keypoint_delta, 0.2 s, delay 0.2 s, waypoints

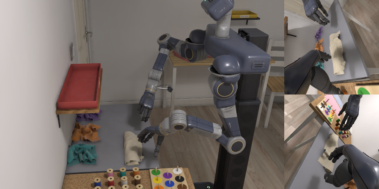R 17 840 1416, -31 95 3, -8 0 -100, 40, tips 14 19 124, 24 74 125, 6 74 125, -10 40 66, -22 39 60. L 39 840 1135, -39 90 -18, 42 0 -91, 96, tips 15 12 123, 21 -106 124, 4 -106 126, -12 -107 121, -28 -104 102. Base. Camera 942, 0 44 90, 100 0 0

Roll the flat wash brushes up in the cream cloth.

R497499506504501503500499494t500500500i500499500m500499500r500500500l500500499 L489499510514506511505502491t500491502i500505502m500505500r500506500l501503502 B500500500
